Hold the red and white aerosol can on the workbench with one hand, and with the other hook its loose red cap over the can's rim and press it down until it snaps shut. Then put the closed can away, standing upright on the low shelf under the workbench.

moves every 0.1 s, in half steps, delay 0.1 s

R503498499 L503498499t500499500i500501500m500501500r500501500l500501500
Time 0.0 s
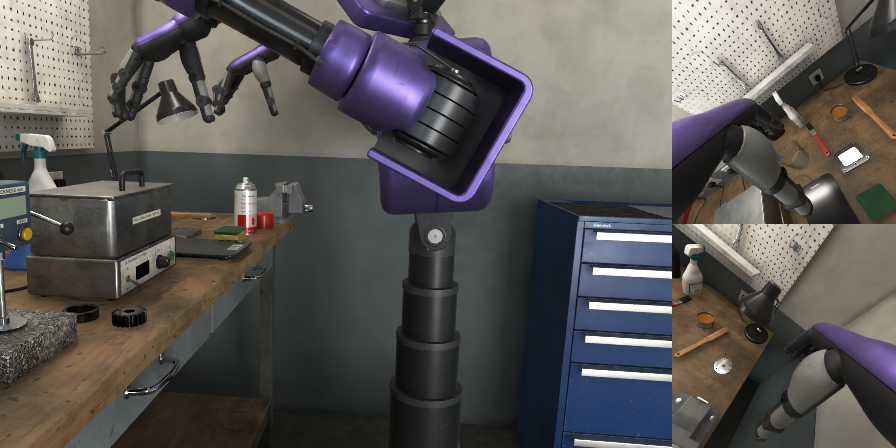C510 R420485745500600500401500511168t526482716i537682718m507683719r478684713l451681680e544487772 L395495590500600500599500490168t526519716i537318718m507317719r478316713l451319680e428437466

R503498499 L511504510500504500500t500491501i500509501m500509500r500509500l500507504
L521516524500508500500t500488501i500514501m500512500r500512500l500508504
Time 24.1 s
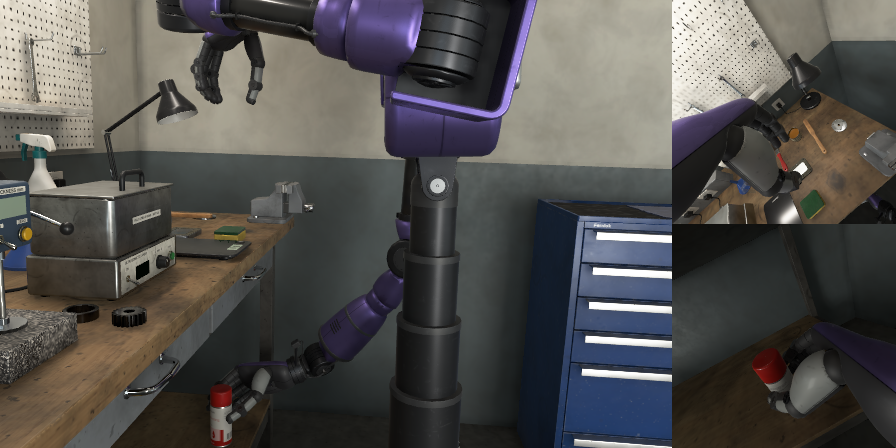C510 R418716643445550434423500564059t527538717i536623720m507624719r478618713l452621691e559592647 L426480644500600501596500473078t526470717i537366719m507367719r478366713l452362691e430441522

Rt500498500i500502500m500502500r500503500l500503500
Rt499498500i500503500m500504500r500504500l500504500
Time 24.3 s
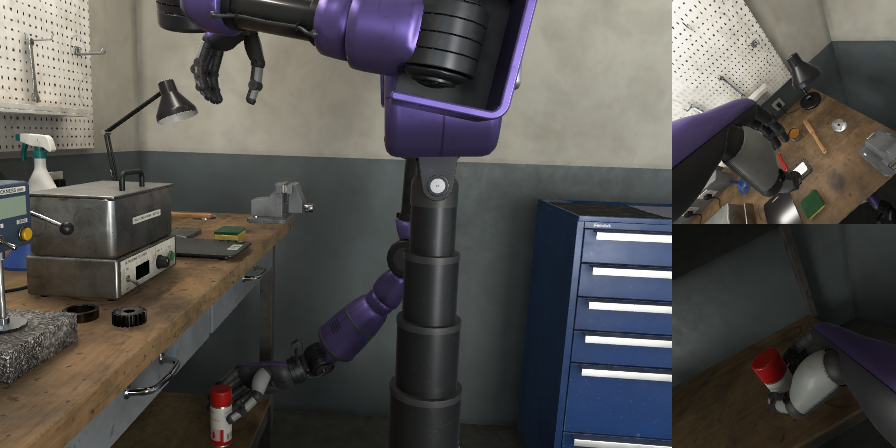C510 R418716643445550434423499564062t527536718i537624720m507624719r478619713l452622691e559592647 L426480644500600501596500473078t526470717i537366719m507367719r478366713l452362691e430441522

Rt499497500i500504500m500505500r500505500l500505500
Rt499489500i500512500m500511500r500517500l500516500
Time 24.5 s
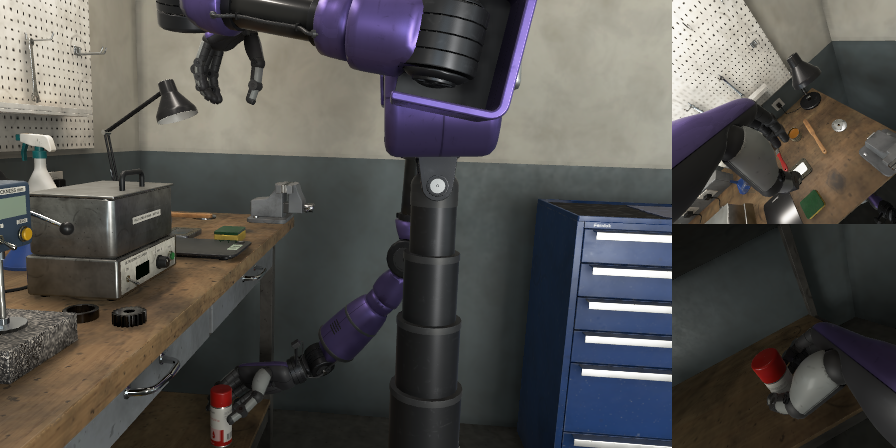C510 R418716643445550434423500564065t527535718i537626720m507627719r478621713l452625691e559592647 L426480644500600501596500473078t526470717i537366719m507367719r478366713l452362691e430441522

Rt500486500i500516500m500515500r500518500l500521500
Rr500517500
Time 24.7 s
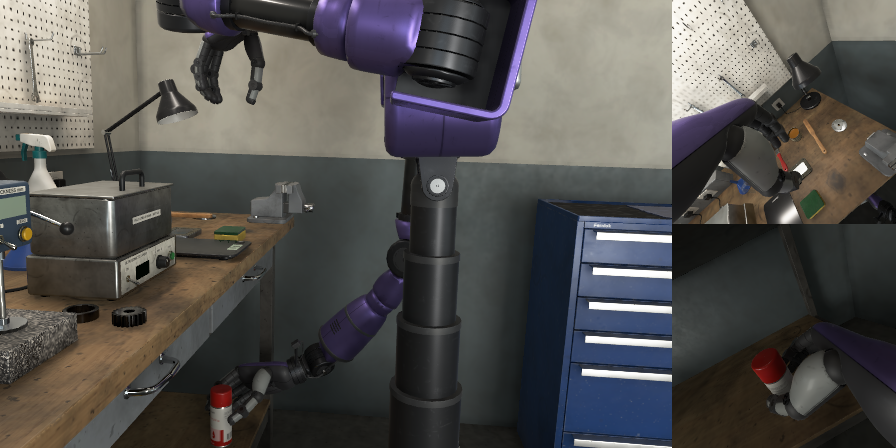C510 R418716643445550434423500564079t526529718i537634720m507634719r478632713l452635691e559592647 L426480644500600501596500473078t526470717i537366719m507367719r478366713l452362691e430441522

Rl500508500
Rt500499500i500501500
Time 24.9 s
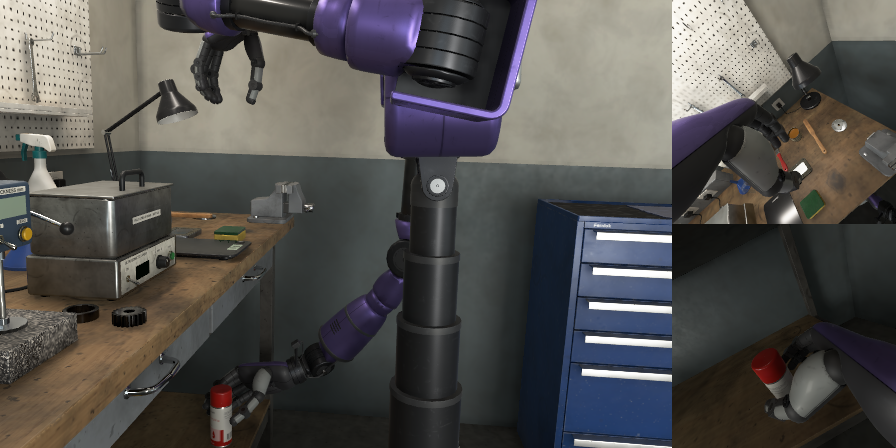C510 R418716643445550434423500564094t526522718i537642720m507642719r478642713l452646691e559592647 L426480644500600501596500473078t526470717i537366719m507367719r478366713l452362691e430441522

hold
hold
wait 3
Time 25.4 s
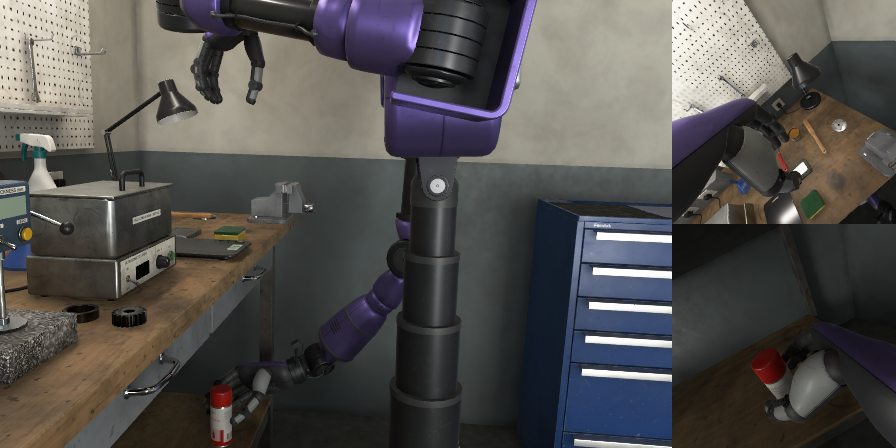C510 R418716643445550434423500564095t526521718i537643720m507643719r478643713l452647691e559592647 L426480644500600501596500473078t526470717i537366719m507367719r478366713l452362691e430441522

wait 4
R503496504
R514490516
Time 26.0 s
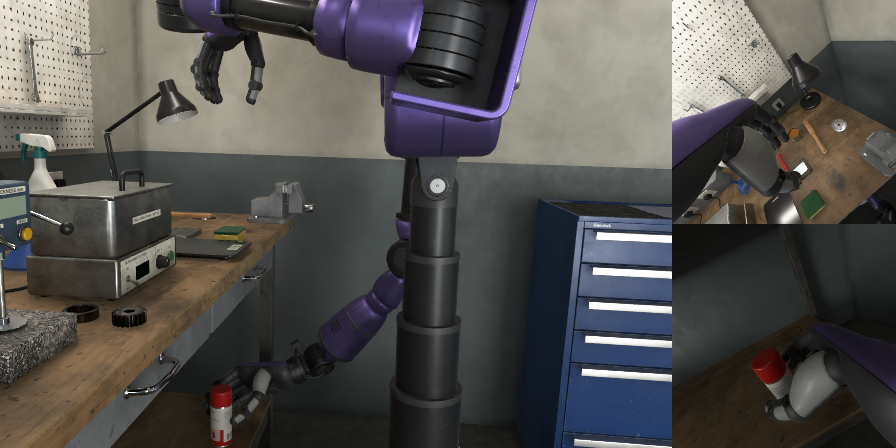C510 R418716643445550434423500564095t526521718i537643720m507643719r478643713l452647691e559592647 L426480644500600501596500473078t526470717i537366719m507367719r478366713l452362691e430441522

R528484530
R543478544500502500500e540500527
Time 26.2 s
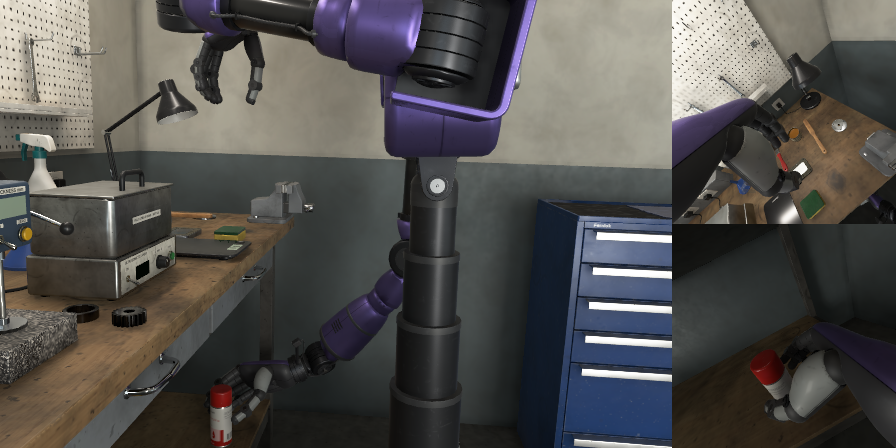C510 R420715645445551434423500564095t526521718i537643720m507643719r478643713l452647691e560592647 L426480644500600501596500473078t526470717i537366719m507367719r478366713l452362691e430441522

R553472551499504502500e553498524
R563472557499510502500e559496507
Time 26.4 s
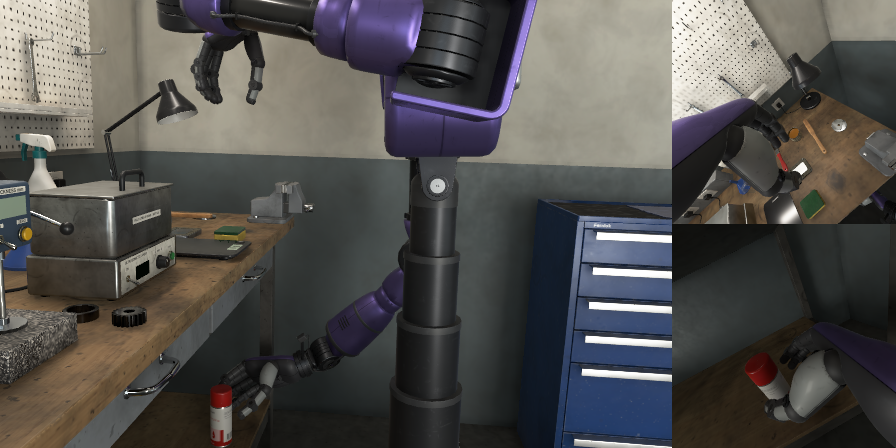C510 R425713650445551434424500565095t526521718i537643720m507643719r478643713l452647691e567592649 L426480644500600501596500473078t526470717i537366719m507367719r478366713l452362691e430441522

R564474555498516504500e554494487
R553482547498518504500e534494481
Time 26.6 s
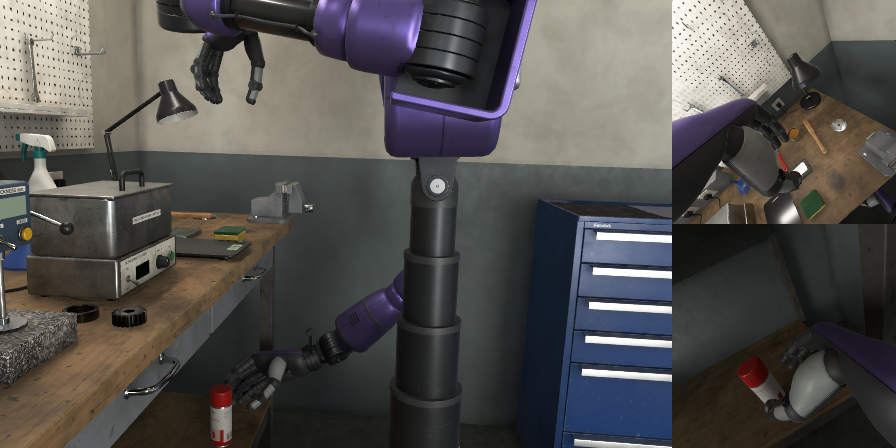C510 R431710656442552437426501568095t526521718i537642720m507643719r478643713l452647691e576591651 L426480644500600501596500473078t526470717i537366719m507367719r478366713l452362691e430441522

R535490533498514504500
R514496516
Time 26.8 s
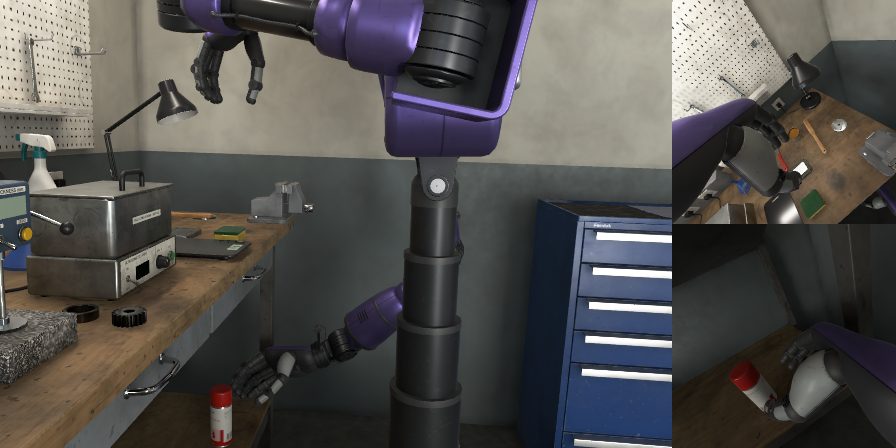C510 R436708661438552441431500572095t526521718i537643720m507643719r478643713l452647691e583590648 L426479644500600501596500473078t526470717i537366719m507367719r478366713l452362691e430441523

hold
R498498499
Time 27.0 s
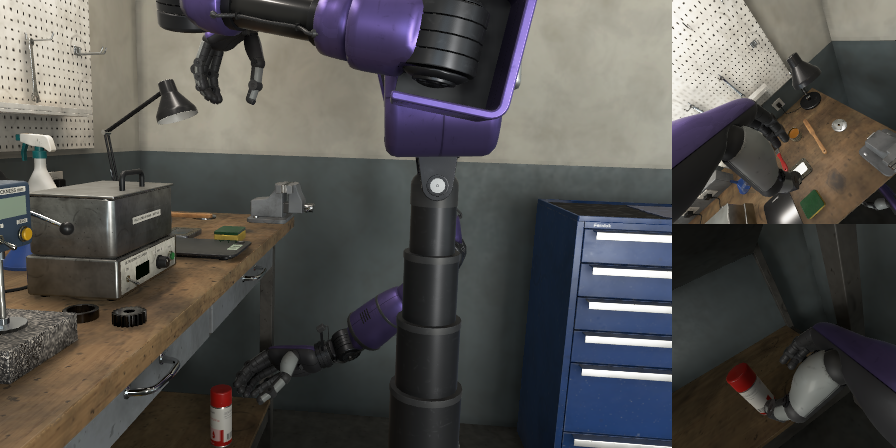C510 R437708662437551442432500573095t526521718i537642720m507643719r478643713l452647691e585589647 L426480644500600501596500473078t526470717i537366719m507367719r478366713l452362691e430441522

hold
hold
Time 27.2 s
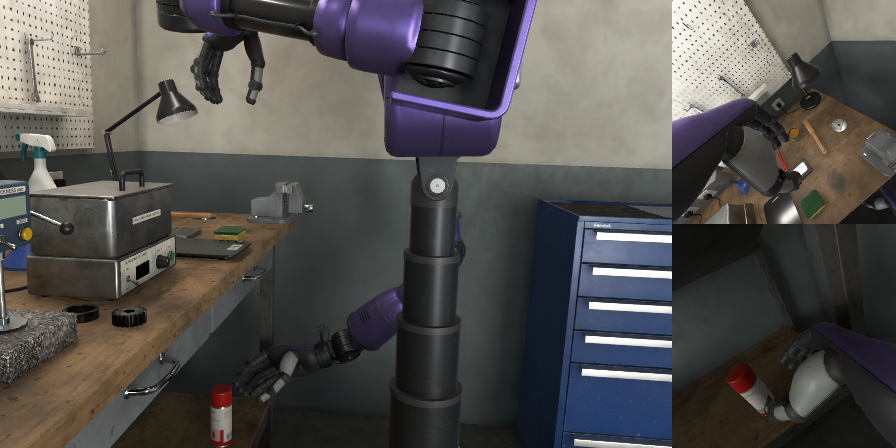C510 R437708662437550441432500573095t526521718i537642720m507643719r478643713l452647691e584589647 L426480644500600501596500473078t526470717i537366719m507367719r478366713l452362691e430441522

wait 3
R499498497
hold
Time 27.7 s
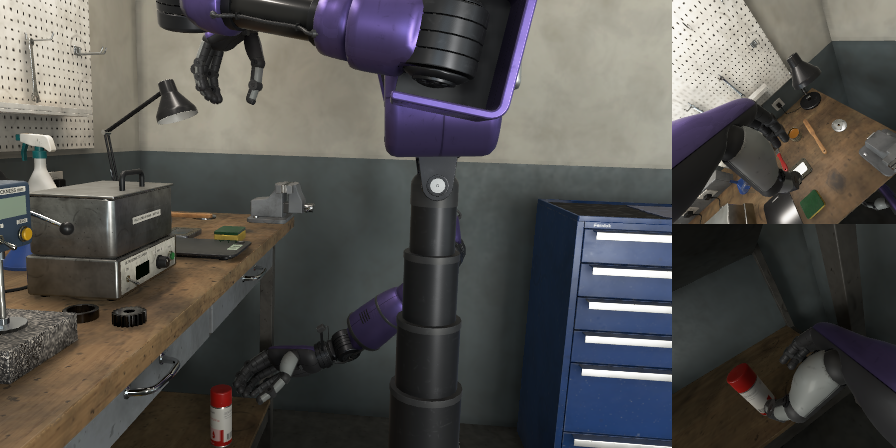C510 R437708662437550441432500573095t526521718i537642720m507643719r478643713l452647691e584589647 L426480644500600501596500473078t526470717i537366719m507367719r478366713l452362691e430441522

hold
hold
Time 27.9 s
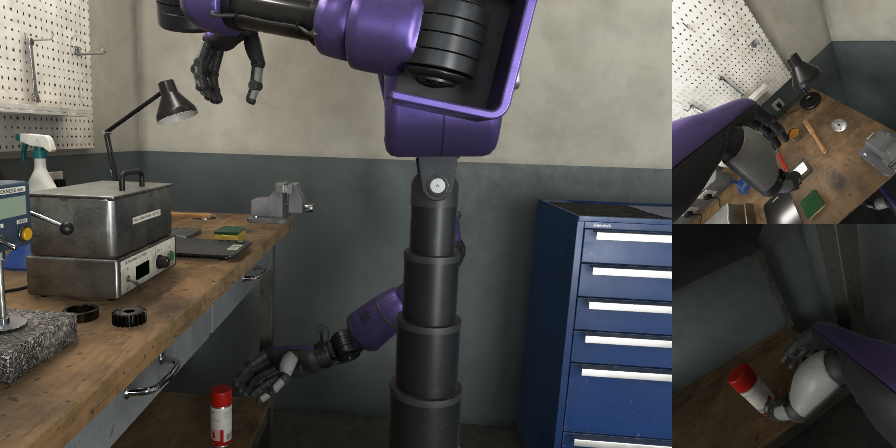C510 R437708662437550441432500573095t526521718i537642720m507643719r478643713l452647691e584590647 L426480644500600501596500473078t526470717i537366719m507367719r478366713l452362691e430441522

hold
hold
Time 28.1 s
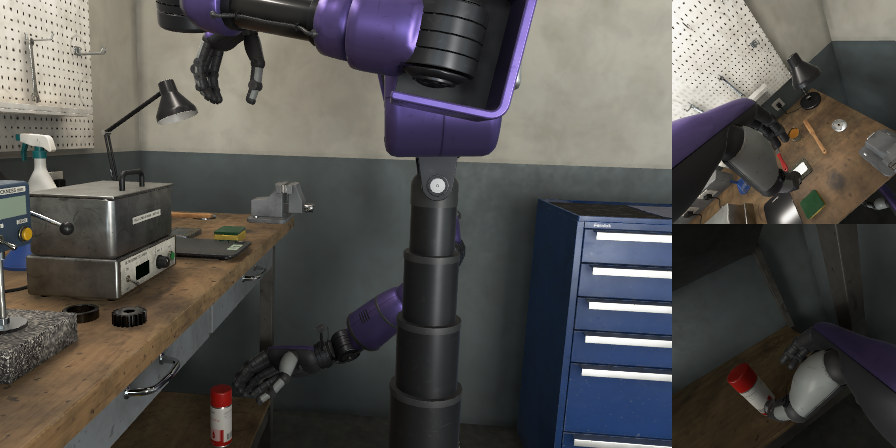C510 R437708662437550441432500573095t526521718i537642720m507643719r478643713l452647691e584589647 L426480644500600501596500473078t526470717i537366719m507367719r478366713l452362691e430441522

hold
hold
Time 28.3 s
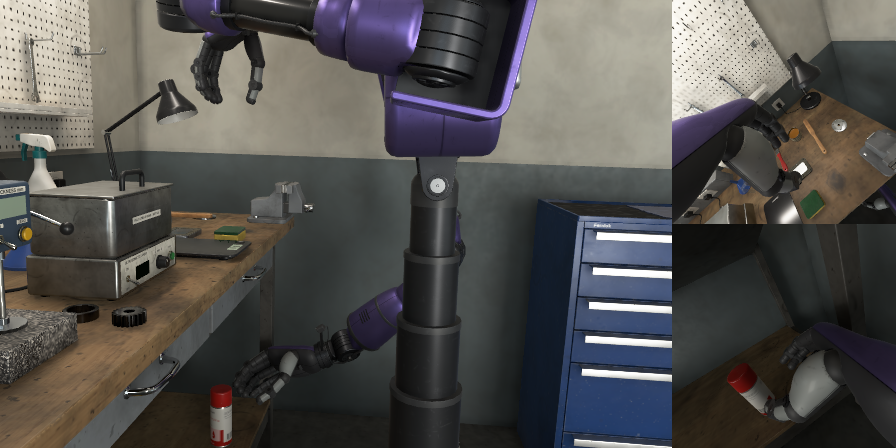C510 R437708662437550441432500573095t526521718i537642720m507643719r478643713l452647691e584589647 L426480644500600501596500473078t526470717i537366719m507367719r478366713l452362691e430441522

hold
hold
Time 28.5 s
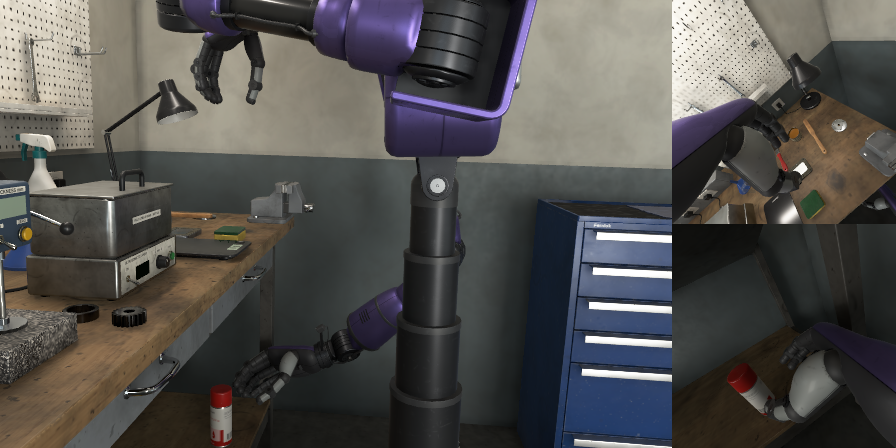C510 R437708662437550441432500573095t526521718i537642720m507643719r478643713l452647691e584589647 L426480644500600501596500473078t526470717i537366719m507367719r478366713l452362691e430441522

hold
hold
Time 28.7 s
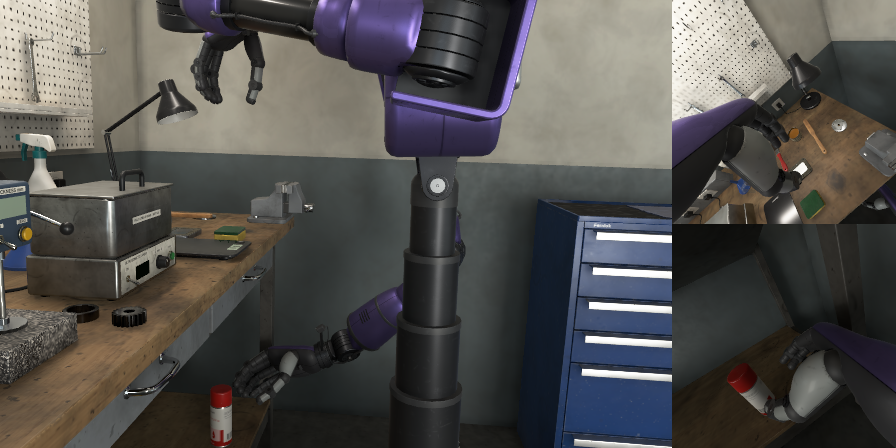C510 R437708662437550441432500573095t526521718i537642720m507643719r478643713l452647691e584589647 L426480644500600501596500473078t526470717i537366719m507367719r478366713l452362691e430441522

done
